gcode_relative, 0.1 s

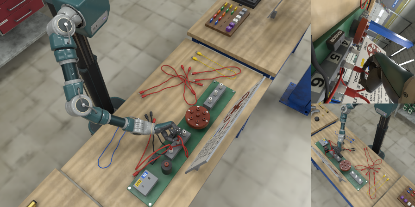R 661 -195 925, 95 -21 -22, 23 97 11, 0, tips 17 37 106, 19 54 108, 7 45 63, -10 42 56, -22 41 51. Base. Camera 889 -722 2181, -30 44 -85, 87 49 -5

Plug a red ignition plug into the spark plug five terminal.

G91 G1 X0.0 Y0.0 Z0.0 A0.0 B0.0 C0.0 S0.2
M100 (thumb) 0.2 -11.0 5.0
M100 (index) -2.0 13.0 4.0
M100 (middle) 0.0 -1.0 5.0
M100 (ring) 0.0 -2.0 5.0
M100 (little) 0.9 -2.0 4.1
